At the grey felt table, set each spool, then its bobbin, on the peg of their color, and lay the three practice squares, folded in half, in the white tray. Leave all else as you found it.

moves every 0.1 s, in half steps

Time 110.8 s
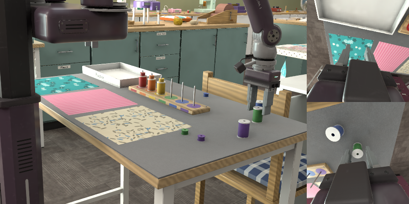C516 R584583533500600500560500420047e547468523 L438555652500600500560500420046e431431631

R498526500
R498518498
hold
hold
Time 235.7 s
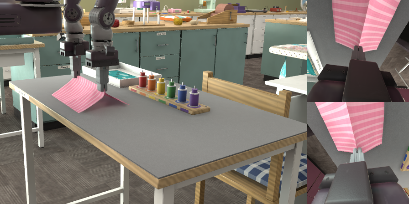C516 R462577558500600500582500557002e475452569 L431577602501600500418501443002e422450602

R498432500 L498432500
R498432500 L498434500
R498434502 L498434502
R497434505 L495434505
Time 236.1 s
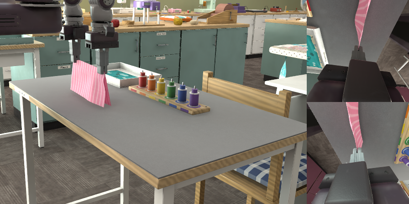C516 R462562558500600500582500557002e469436564 L431562602501600500418501443002e414437601

R495436511 L493436511
R492446527 L490446526
R486458544 L485460542
R483474556500498500500 L481476555
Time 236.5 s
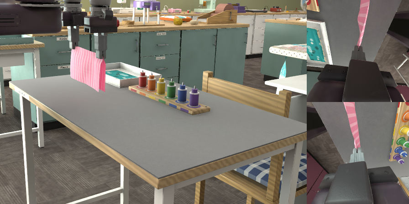C516 R460550565500600500582500557002e458424562 L428550608501600500418500443002e406427605

R484488562 L482490564
R483498566e482500514 L481498565e531484552
R483498566 L479500565502498500500
R483498566500498500500 L482502564
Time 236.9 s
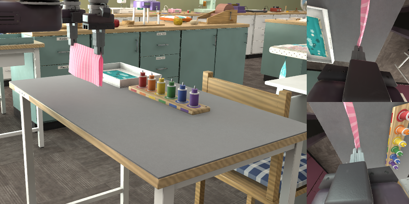C516 R457550577500600500582500557002e451424568 L425550620500600499418500443002e408424615

R481496565 L479502565
R479496565 L477498565
R479498565 L477498565502498500500
R481498565 L479500565
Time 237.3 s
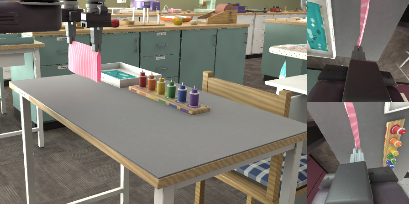C516 R452549593500600499582500558002e445425573 L420550636501600499419500442002e404425624

R481498565502498500500 L480500563
R481500565 L482500564
R484498564 L484500564
R488498563 L485498566502498500500
